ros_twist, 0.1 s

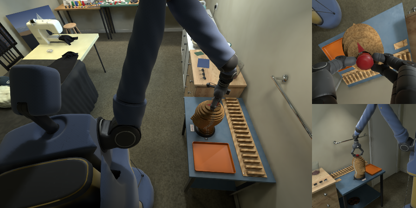R 238 -798 311, 1 1 -100, 72 -69 0, 37, tips 0 -31 158, 15 29 160, -15 28 160. Base. Camera -281 -339 1060, 63 -9 -77, -20 -98 -5

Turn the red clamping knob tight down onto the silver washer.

twist: {linear: {x: 0.004, y: 0.000, z: -0.002}, angular: {x: 0.02, y: 0.01, z: 1.75}}
gripper: {position: 0.043}
thumb: {thumb_x: 0.000, thumb_y: -0.013, thumb_z: 0.000}
index: {index_x: 0.000, index_y: 0.018, index_z: 0.001}
middle: {middle_x: 0.000, middle_y: 0.023, middle_z: 0.001}
cmd_vel: {linear: {x: 0.000, y: 0.000}, angular: {z: 0.00}}
